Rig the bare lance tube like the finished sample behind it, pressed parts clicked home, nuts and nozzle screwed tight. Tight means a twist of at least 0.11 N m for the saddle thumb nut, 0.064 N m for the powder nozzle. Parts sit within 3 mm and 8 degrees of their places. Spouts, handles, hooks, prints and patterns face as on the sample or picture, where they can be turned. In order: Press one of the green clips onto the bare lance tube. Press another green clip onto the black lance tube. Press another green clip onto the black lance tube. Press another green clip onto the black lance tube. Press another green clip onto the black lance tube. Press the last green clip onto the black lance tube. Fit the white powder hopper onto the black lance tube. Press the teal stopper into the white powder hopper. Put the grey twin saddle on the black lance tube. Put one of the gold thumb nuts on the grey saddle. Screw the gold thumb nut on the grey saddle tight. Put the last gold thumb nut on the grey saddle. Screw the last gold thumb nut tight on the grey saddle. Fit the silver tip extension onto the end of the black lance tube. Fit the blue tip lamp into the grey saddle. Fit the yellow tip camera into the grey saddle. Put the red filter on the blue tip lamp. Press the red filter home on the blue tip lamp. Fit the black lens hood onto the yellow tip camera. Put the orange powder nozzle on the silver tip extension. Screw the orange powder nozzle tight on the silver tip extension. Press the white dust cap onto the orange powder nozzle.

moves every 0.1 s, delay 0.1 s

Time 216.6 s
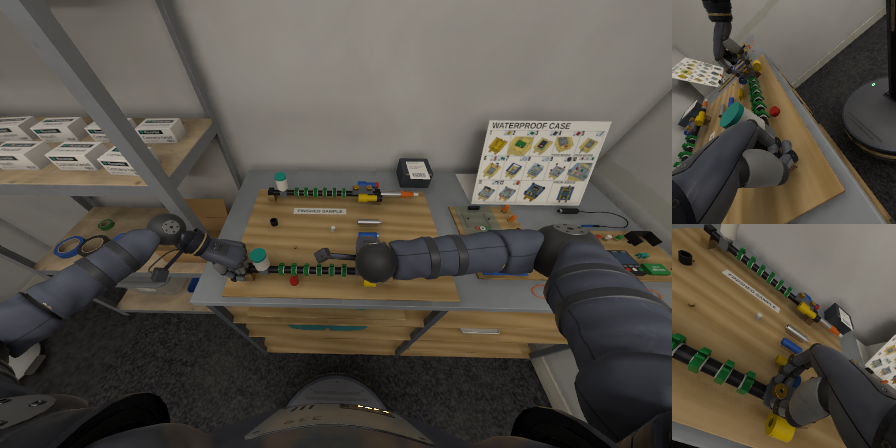C550 R518637328500600500496500600021t515529625i524564625m507565625r490543556l478542551e600578300 L432648327502600502400502503000t535435602i520458564m505460564r490463559l478463555e373587261 E502550

R500501501499447500500i500501500m500501500r500498503l500498504
R500501501499448500500i500501500r500497504l500499503e527468488
R500501501499451501500t500499500i500501500m500501501r500499505l501498506
R499501501499455501500r500499503l501499503e503458505
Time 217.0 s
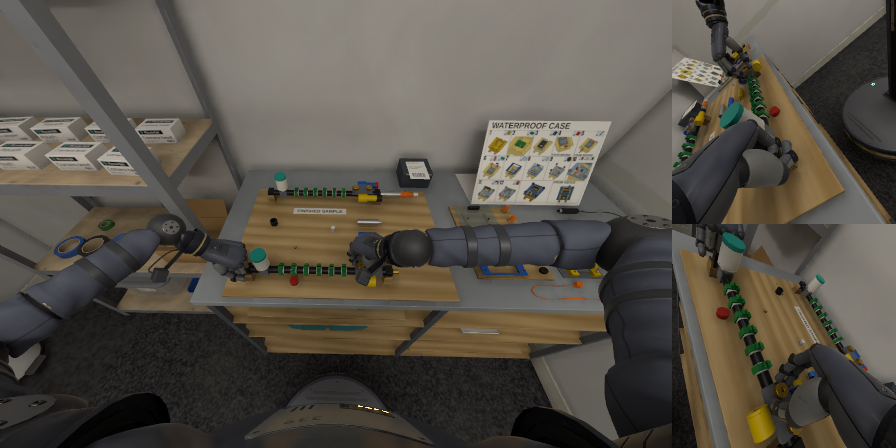C550 R518637328501600500427501569023t515528625i524566625m507566625r490540560l478540554e611564296 L432648327502600502400502503000t535435602i520458564m506460564r490463559l478463555e373587261 E502550

R500501502500464501500r500500502l500500502
R500500503500473501500r500500502l500500502e488464512 Le502503502
R500501502499477500500r500500502
R500501504500477500500r500500502e493495505
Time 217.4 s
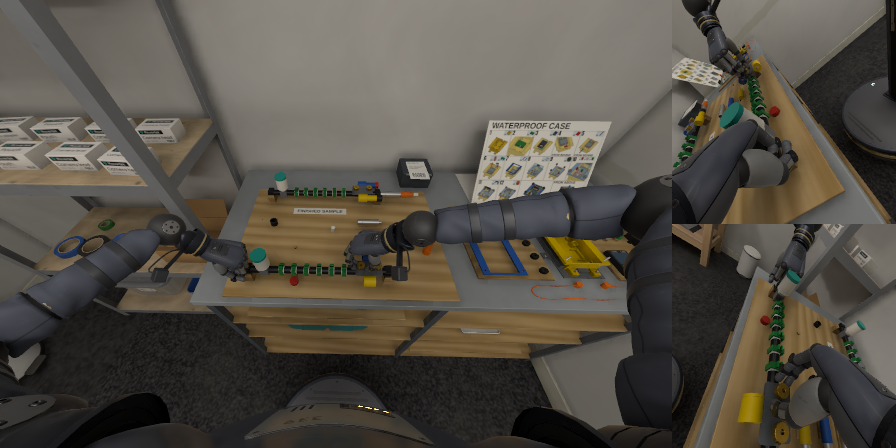C550 R519637328500600500404500530024t515527625i524566625m507566625r490541563l478540557e607549300 L432648327502600502400502503000t535435602i520458564m506460564r490463559l478463555e373587262 E502550

R499501503500474500500r500500502l500500502e503523498
R500501501499470500500r500500502e503540496
R500501501499466500500r500500502l501500501e498540498
R500501502500461500500l501500501 Lm499499502
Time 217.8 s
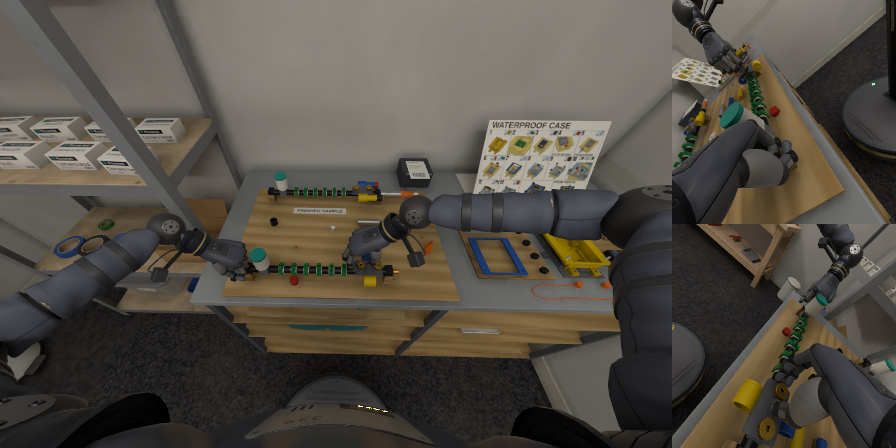C550 R518637328500600500401500487024t515527625i524566625m507566625r490540565l478539559e607562300 L432648327502600502400502503000t535435602i520458564m506460564r490463559l478463555e373587261 E502550

R499501501500454500500
R499500502500449500500
R499501502500447500500 Lm500499503
R499501502500447499500e455500522
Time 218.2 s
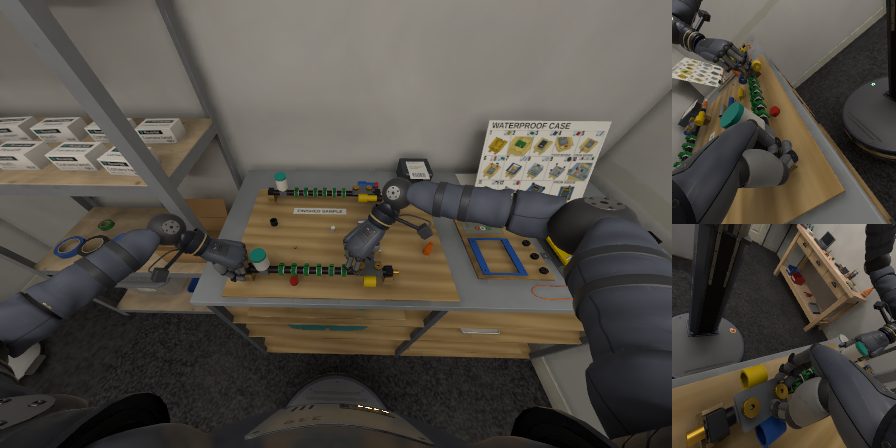C550 R519637328499600500428500431024t515527625i524566625m507566625r490541566l479539560e598567304 L432648327502600502400502503000t535435602i520458564m505460564r490463559l478463555e373587261 E502550

R499501501500447499500
R500501502500446499500e455491517
R501502502500446499500e457488514
R500501503501453499500 Lm501499502
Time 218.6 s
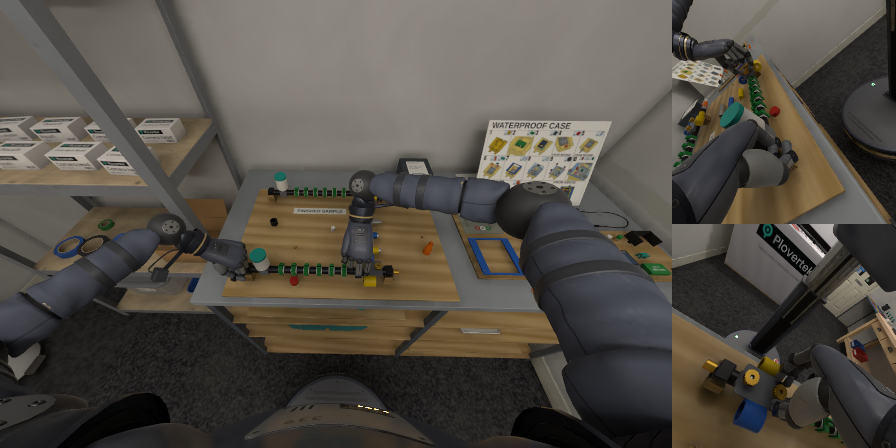C550 R518637328499600499499499400024t515527625i524566625m507566625r490541566l479539560e579566313 L432648327502600502400502503000t535435602i520458564m505460564r490463559l478463555e373587261 E502550

R500501502501465499500
R501501502501479499500
R501501502500491499500
hold
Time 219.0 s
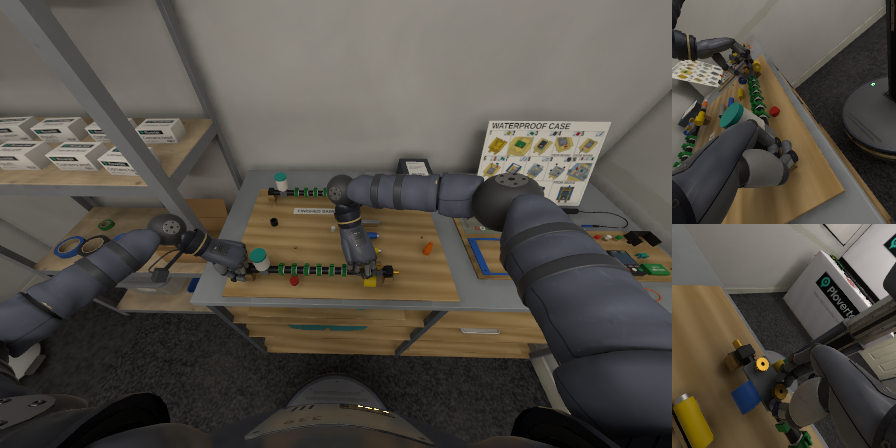C550 R518637328500600500543500410024t515527625i524566625m507566625r490541566l479539560e569564316 L432648327502600502400502503000t535435602i520458564m506460564r490463559l478463555e373587262 E502550

hold
R499501502500503500500t500504500i500496500m500496500
R499501502500505500500t500506500i500495500m500495500e502497500
R500501502500504500500i500495500m500495500
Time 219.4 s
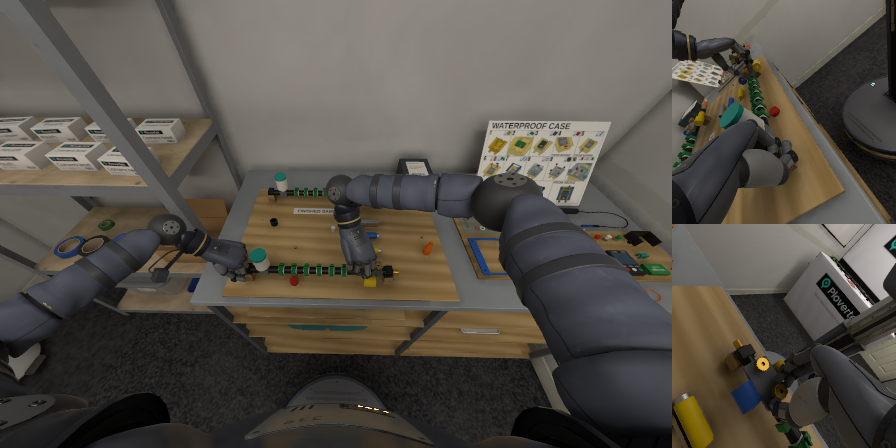C550 R518637328500600500539500408019t515529625i524563626m507563626r490541566l479539560e569564316 L432648327502600502400502503000t535435602i520458564m506460564r490463559l478463555e373587261 E502550

R500501502500503500500t500504499i500499499m500499499l500500499
R500501501500504500500t501508497i499498499m500498498r500500498l500500498
R500501501500507500500t502512495i499496498m499496497r500500497
R500501501500517500500t502512496l501500497
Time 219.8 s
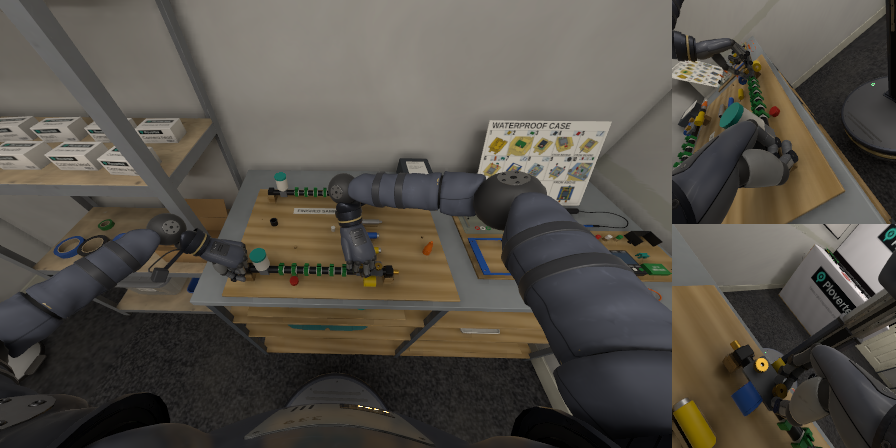C550 R518637328500600500533500406014t514532624i523561625m506561624r490540564l479539558e570564315 L432648327502600502400502503000t535435602i520458564m506460564r490463559l478463555e373587261 E502550

R500500501500528500500t502512497i499495499m500496499r500500497 Lm499498503
R500500501499540500500r500500497l501501498e526503494
R500500501499548500500l500500498
R500500501500552500500r500500497l500500498
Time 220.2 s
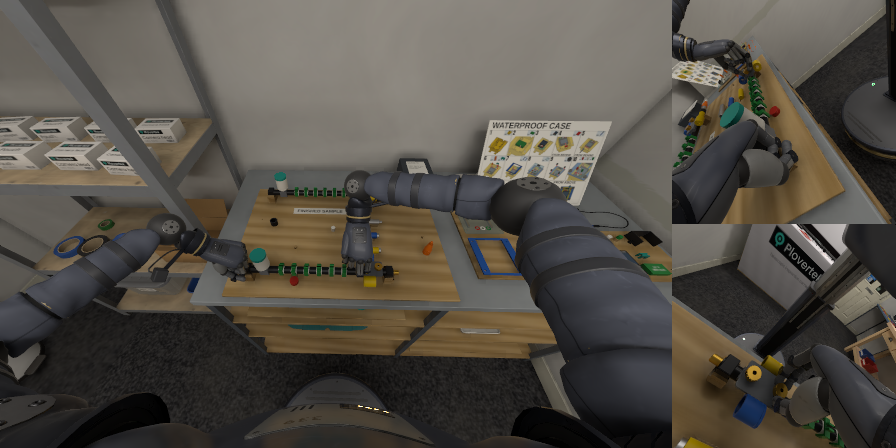C550 R518637328500600500488500401013t514532624i523561625m506560624r490540561l479540556e577565314 L432648327502600502400502503000t535435602i520458564m505460564r490463559l478463555e373587261 E502550

R500501501500553501500l500500498e547501481
R500501501500553501500
R500500501500553500500r500501497l500501498e541494479 Lm501499502
R500500501500552500500
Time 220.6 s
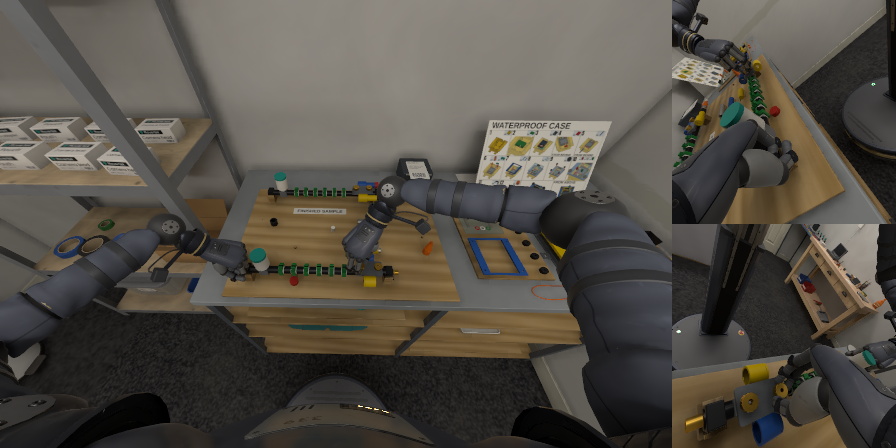C550 R518637328501600500416501446013t514533624i523561625m507560624r490540559l479540553e599565304 L432648327502600502400502503000t535435602i520458564m505460564r490463559l478463555e373587261 E502550

R500501501500550501500e530485482
R500501501500541501500r500501499l500501498e518478490
R500500501500531501500
R499501502500525500500 Lm500499503
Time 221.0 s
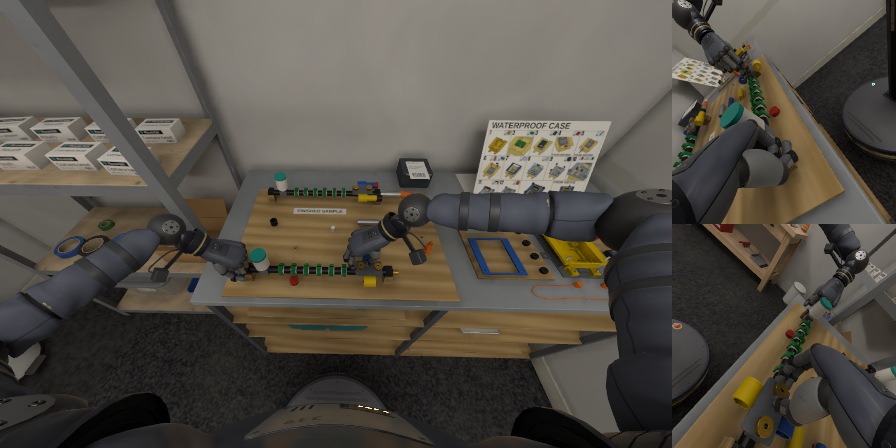C550 R518637328501600500400501499013t514533624i523561625m507561625r490541557l478541551e607559300 L432647327502600502400502503000t535435602i520458564m506460564r490463559l478463555e373587262 E502550

R499501502500524500500t502510497i499494498m499495498r499501499e500479501
R500500501500524500500
R499501500500524500500
R499501501500524500500
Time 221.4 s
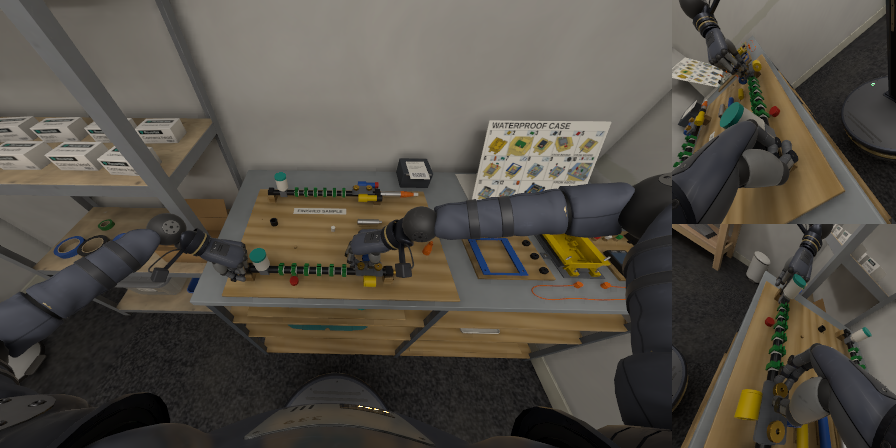C550 R519637328501600500406501534013t514533624i523561625m506560624r490542556l478542551e608552299 L432648327502600502400502503000t535435602i520458564m506460564r490463559l478463555e373587261 E502550

R499500502500524501500
R500501502500528500500
R500501502500538500500e498529497
R499500502500547500500
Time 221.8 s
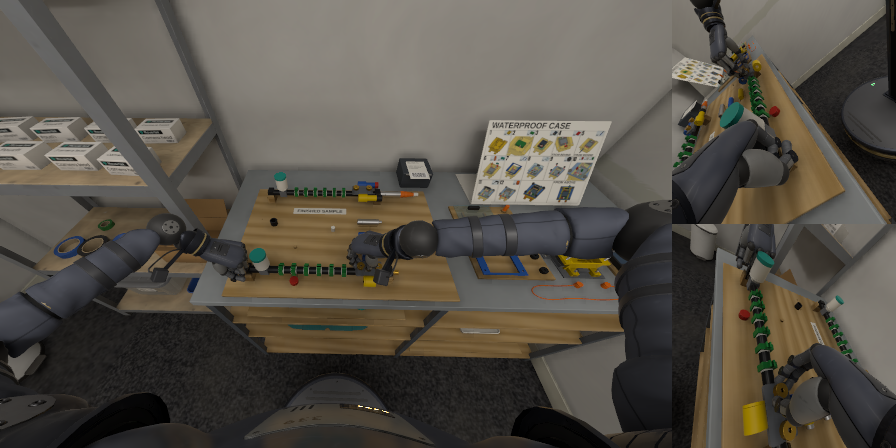C550 R518637328500600500427500568013t514533624i523561625m506560624r490542556l478542551e611561296 L432648327502600502400502503000t535435602i520458564m506460564r490463559l478463555e373587261 E502550

R499500502500551500500
R500500503500553500500e467531515
R500500503500553500500
R500500502500550499500e457526516
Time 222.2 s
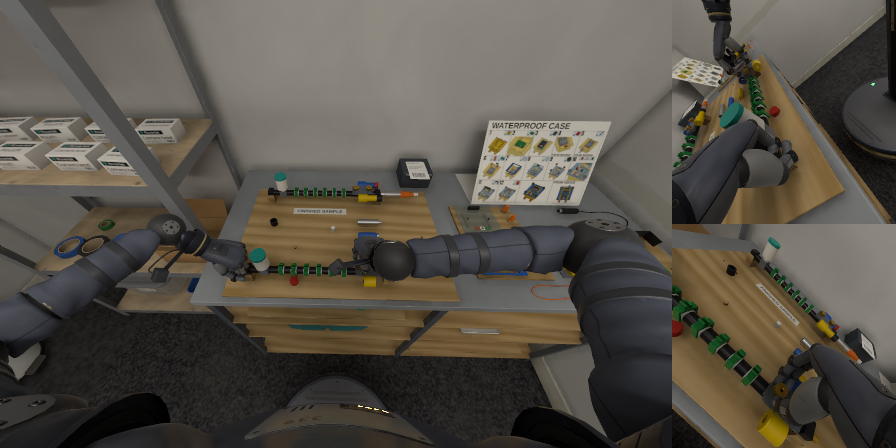C550 R518637328499600500493500600013t514533624i523561625m506560624r490542556l478542551e603574299 L432648327502600502400502503000t535435602i520458564m506460564r490463559l478463555e373587261 E502550

R500500502499539499500
R500500502499526499500
R500500501500513499500 Lm500498502
hold
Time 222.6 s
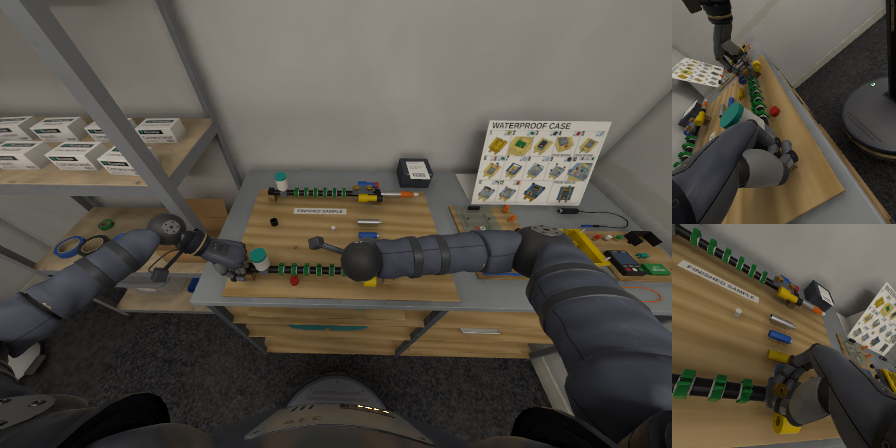C550 R518637328499600500542500591013t514533624i523561625m506560624r490542556l478542551e589583304 L432648327502600502400502503000t535435602i520458564m506460564r490463559l478463555e373587261 E502550

hold
R500500502
Rt502510497m500497499r500501500
R500500502499498500500t501505499i500497499m500499500
R500500502499495500500t500499500i500501500m500501500r500499500 Lm500499503
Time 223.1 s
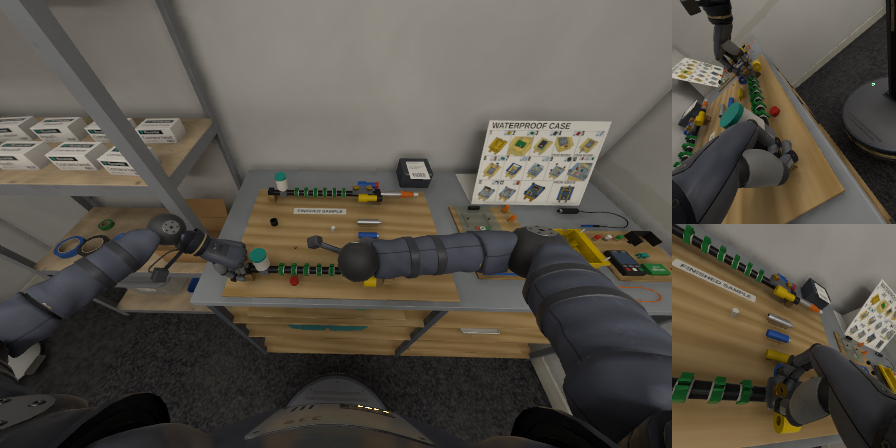C550 R518637328500600500543500590013t514533624i523561625m506560624r490543556l478542551e588584304 L432648327502600502400502503000t535435602i520458564m505459564r490463559l478463555e373587261 E502550

R500500502500487500500t500498500i500502500m500502500r500499500
R500501501500476500500t500497500i500503500m500503500e521485496
R500501501500464500500i500503500m500503500
R500501502500454500500t500498500e537474487
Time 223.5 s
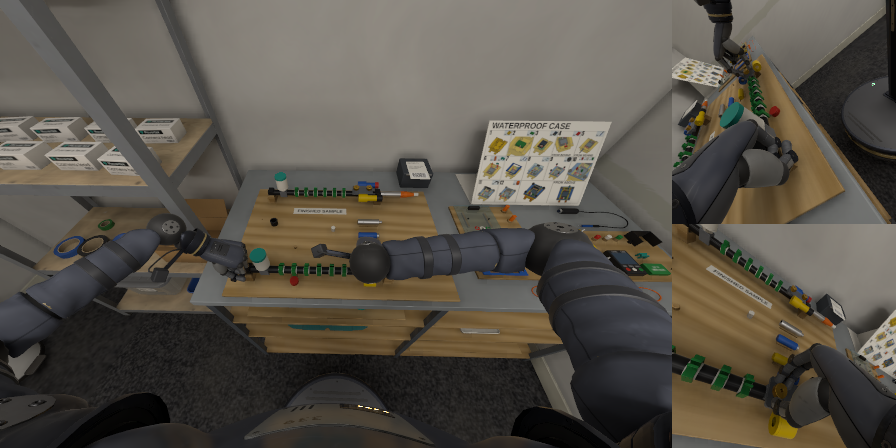C550 R518637328500600500518500598018t514530624i524563625m506562625r490542556l478542551e593581303 L432648327502600502400502503000t535435602i520458564m505460564r490463559l478463555e373587261 E502550

R500501501500449500500m500502500r500499502l500499501
R500501501499447500500i500501500m500502500r500498503l501497503 Lm500499502
R500501501499449500500r500499506l501498505e524468489
R500501501499453501500t501499500i500501500l501499503
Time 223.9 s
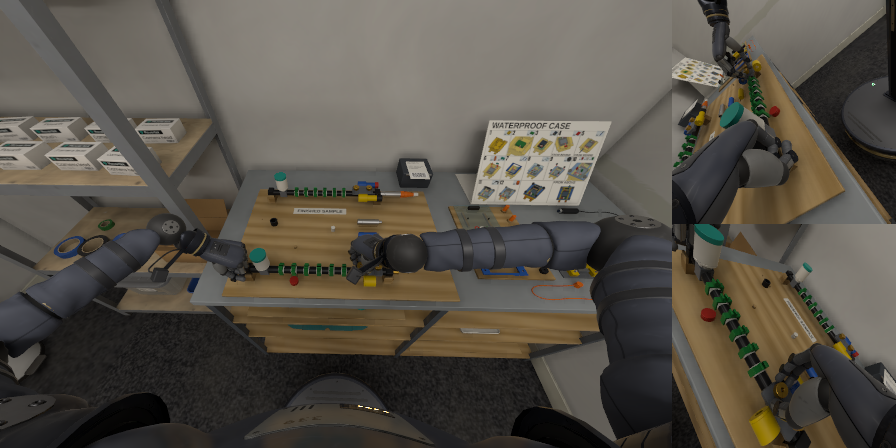C550 R518637328501600500438501578022t514528624i524565625m506565625r490540559l478539553e610566296 L432648327502600502400502503000t535435602i520458564m505460564r490463559l478463555e373587262 E502550

R499501501499458501500r500500503l500500505
R499500502500467501500r500500502e491461511
R499500503500475501500m501501500r500500502
R500501503499479500500r500500502l501500502
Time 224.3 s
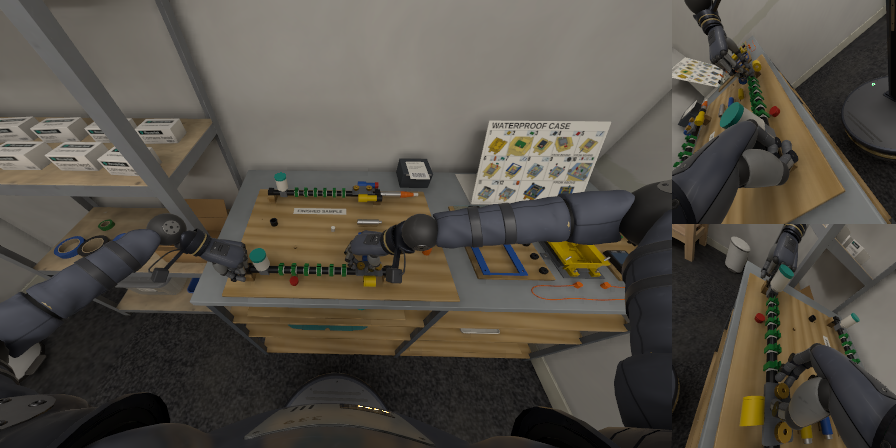C550 R518637328500600500407500538023t515528624i524566625m506566625r490540563l478539558e608550300 L432648327502600502400502503000t535435602i520458564m505460564r490463559l478463555e373587261 E502550

R500501503500480500500r500500502
R500501503500478500500r500500502e501513500
R499501501499473500500e508538495
R500501501499468500500e504548495
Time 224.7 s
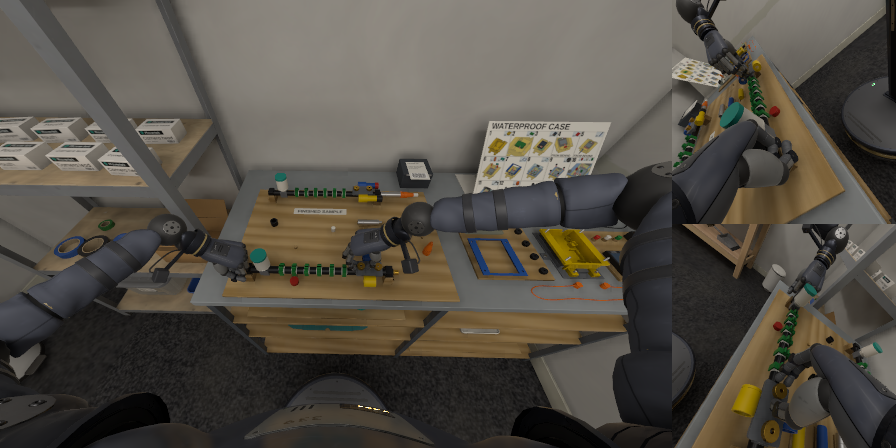C550 R519638328500600500401500510024t515528624i524566625m507566625r490540565l479539559e606549301 L432648327502600502400502503000t535435602i520458564m505460564r490463559l478463555e373588262 E502550

R500501501500464500500
R500501502500457500500
R499501501500450500500
R499500502500447500500
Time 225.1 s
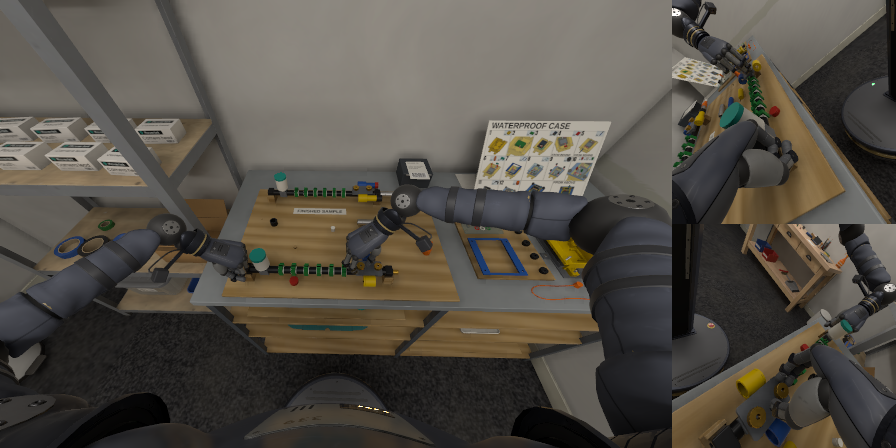C550 R519637328500600500417500445024t515528624i524566625m507566625r490540565l479539559e599566304 L432648327502600502400502503000t535435602i520458564m505460564r490463559l478463555e373587262 E502550

R499501502500447499500e456503522 Lm500499503
R499502502500447499500
R499501502500447499500e455496517
R500501502500446499500e456488515
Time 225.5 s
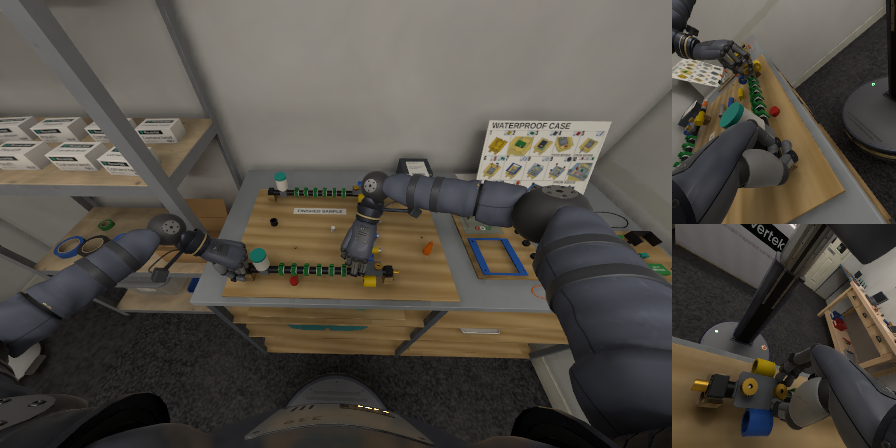C550 R518637328499600500480499402024t515528624i524566625m507566625r490540565l479539559e581566312 L432648327502600502400502503000t535435602i520458564m505460564r490463559l478463555e373587261 E502550

R500501502501448499500 Lm501499503
R500501503501460499500
R501501503501474499500e483493504
R501501502500487499500
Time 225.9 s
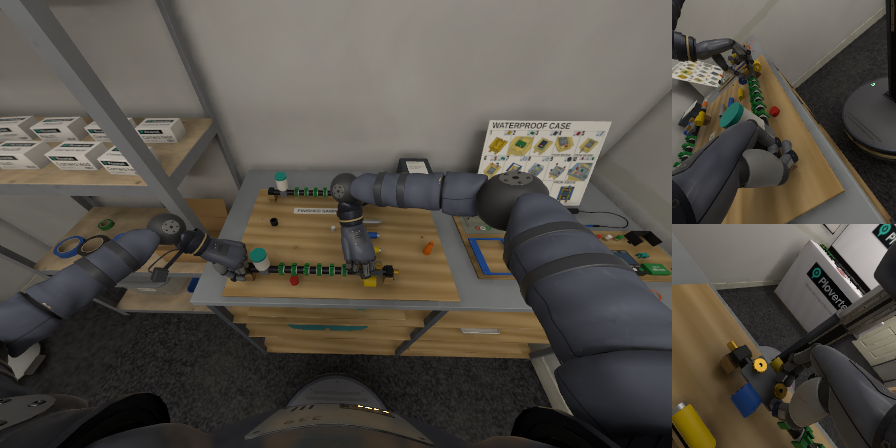C550 R518637328499600500536500407024t515528624i524566625m507566625r490540565l479539559e571563315 L432648327502600502400502503000t535435602i520458564m506460564r490463559l478463555e373587262 E502550

R500501502500495499500
Lm500498502
Lm499498502
R500501502500501500500t500503500i500497500m500497500
R500501501500503500500t500504500i500496500m500496500
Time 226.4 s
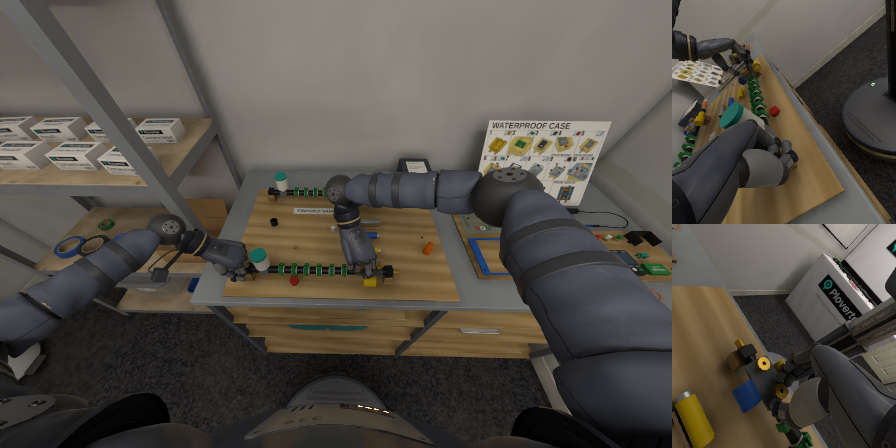C550 R518637328500600500543500410024t515528624i524566625m507566625r490540565l479539559e568562316 L432648327502600502400502503000t535435602i520458564m506460564r490463559l478463555e373587261 E502550

R500501501500505500500i500496500
R500501502500504500500t500501500i500496500m500496500 Lm500499502
R500501502500503500500t500503499i500500499m499500500
R500501501500504500500t501507498i499499499m499499499r500500498l500501498
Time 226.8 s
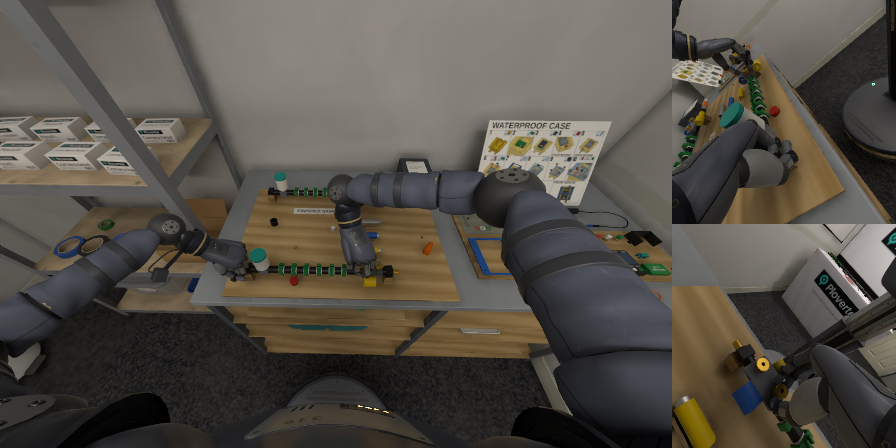C550 R519637328500600500538500408017t515530624i524562625m507562625r490540565l479539559e569562316 L432648327502600502400502503000t535435602i520458564m505460564r490463559l478463555e373587261 E502550

R500501501499507500500t501508498i499499499r500500497l501500497
R500500501499517500500
R500500501500528500500t501508498i500498500m500499500r500500497l501500498
R500501501500540500500t501509497i500497499m500498499r500500497l500500498e528503493
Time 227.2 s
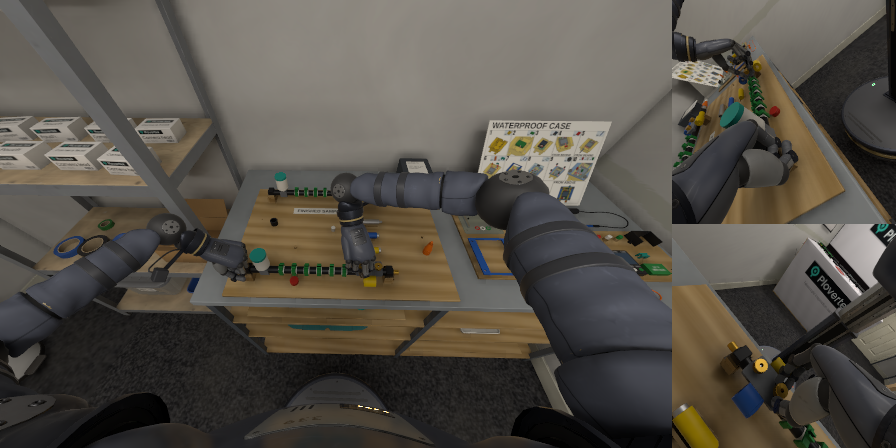C550 R519637328500600500520500402015t515532624i523562625m506562624r490540563l479539557e574564314 L432648327502600502400502503000t535435602i520458564m505460564r490463559l478463555e373587261 E502550

R500501501500548500500t501509497i500496499m500497499l500500498 Lm501499502
R500501501500552501500r500500497l500500498e543501486
R500500501500553501500t502510498i499495499m500496499l500501498
R499500501499553501500r500501497l500501498e544499480
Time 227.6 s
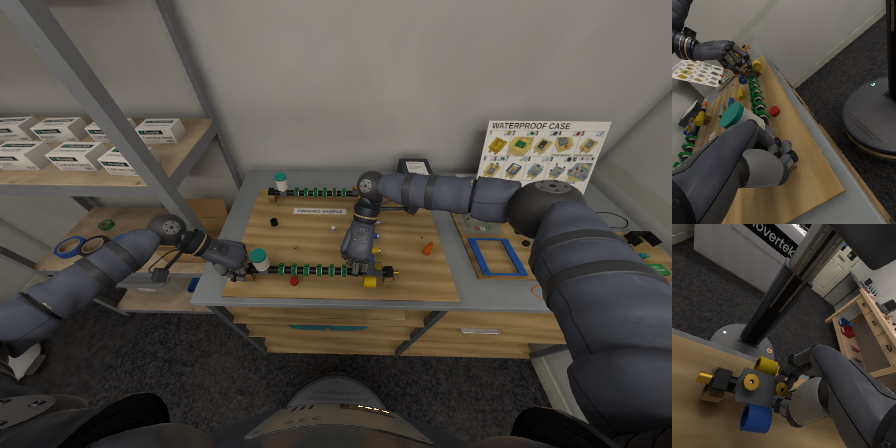C550 R519637328500600501451501413014t514533623i524561625m506561624r490540560l479539554e590565309 L432648327502600502400502503000t535435602i520458564m506460564r490463559l478463555e373587261 E502550

R499501501500552501500l500501498
R499501501500552500500t502511497i499494499m500496499l500501498e536489480 Lm500499502
R499500501500549501500r500501499
R499500502500539501500e518476490
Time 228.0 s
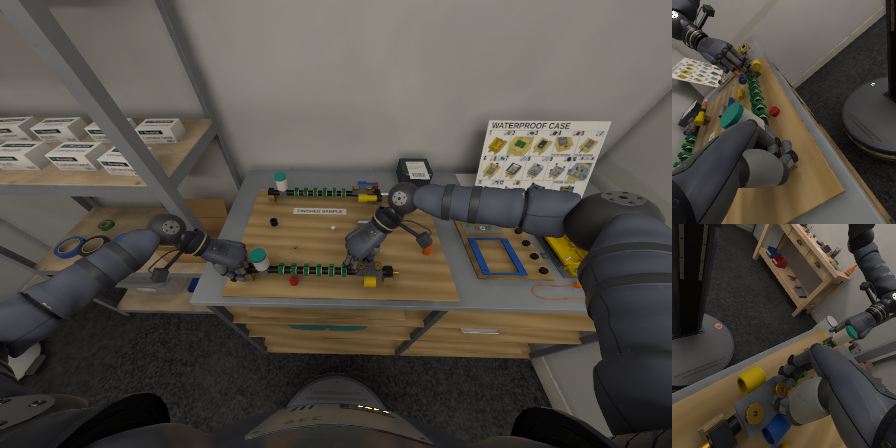C550 R518637328501600500404501472013t515533624i523561625m506561624r490541557l478541552e605561301 L432648327502600502400502503000t535435602i520458564m506460564r490463559l478463555e373587262 E502550

R499501502500528501500
R499501502499523500500i499494498r499501499l500501499
R499501502499521500500e496476503 Lm499499503
R499501502500521500500
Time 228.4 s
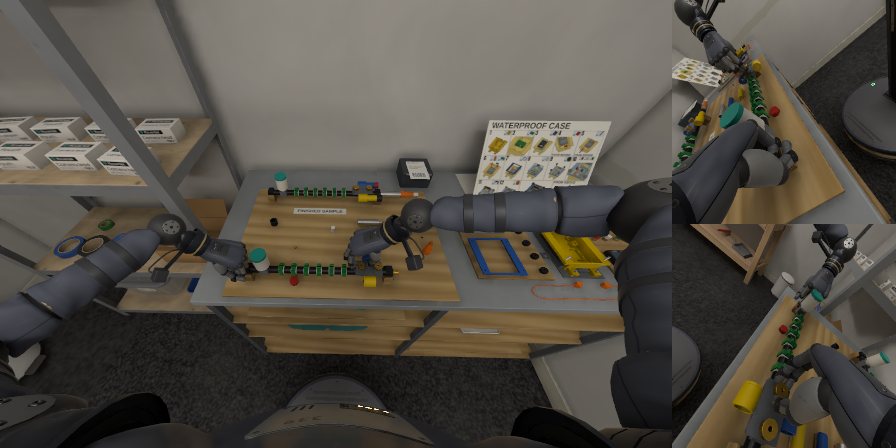C550 R519637328500600500401500514013t515533624i524561625m506561624r490542556l478542551e607551300 L432648327502600502400502503000t535435602i520458564m506460564r490463559l478463555e373587262 E502550

R500501501500521500500
R499501501499521500500
R499501502499522500500
R499501502500523500500
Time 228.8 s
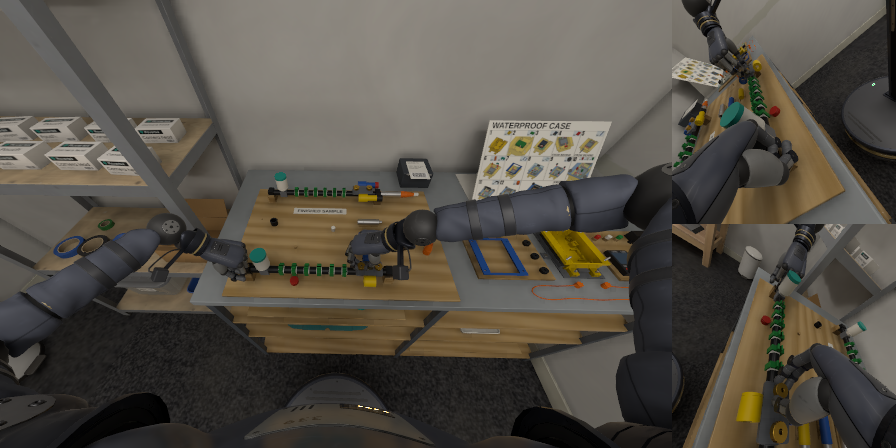C550 R519637328500600500408500540013t514533624i524560625m506561624r489542556l478542550e607549300 L432648327502600502400502503000t535435602i520458564m505460564r490463559l478463555e373587261 E502550

R499501502500525500500 Lm501498502
R499501502500536500500e500532496
R499501502500547499500
R500500503500553500500e478533510
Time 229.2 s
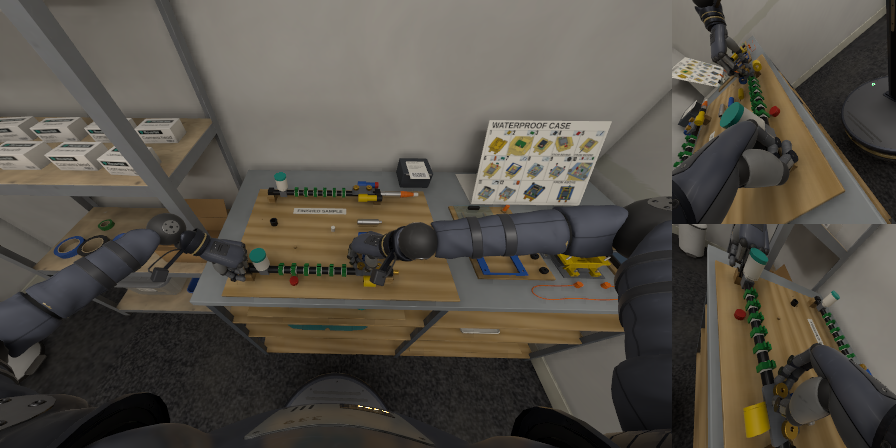C550 R518637328500600500432500573013t514533624i524561625m506561624r489542556l478542550e610562297 L432648327502600502400502503000t535435602i520458564m505460564r490463559l478463555e373587261 E502550

R500500503500554500500
R500501503500554499500e460529518
R500501502500550499500
R500500502500539499500
